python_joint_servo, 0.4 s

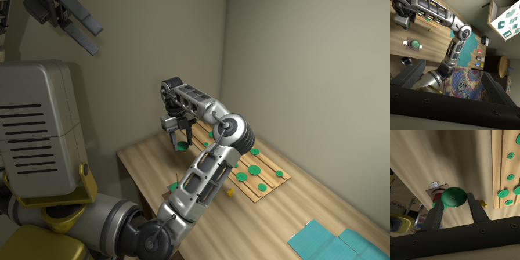R joints 128 27 -114 90 -54 101 9, 412 -154 156, -18 -19 -97, 72 -69 0, 47. L joints 157 7 -77 39 -25 102 -134, 226 -44 581, 1 -71 -70, -54 -60 59, 110. Torso joints 230. Base. Camera -181 -378 754, 73 22 -64, 29 -96 0
right.servo_j([2.236, 0.469, -1.992, 1.575, -0.947, 1.763, 0.157])
right.gripper.move(0.047)
left.servo_j([2.745, 0.117, -1.340, 0.686, -0.443, 1.785, -2.340])
left.gripper.move(0.110)
torso.move(0.230)
base.move(0.000, 0.000, 0.000)

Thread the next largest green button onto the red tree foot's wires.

right.servo_j([2.410, 0.641, -2.076, 1.827, -0.742, 1.667, 0.813])
right.gripper.move(0.042)
left.servo_j([2.745, 0.117, -1.340, 0.685, -0.443, 1.786, -2.340])
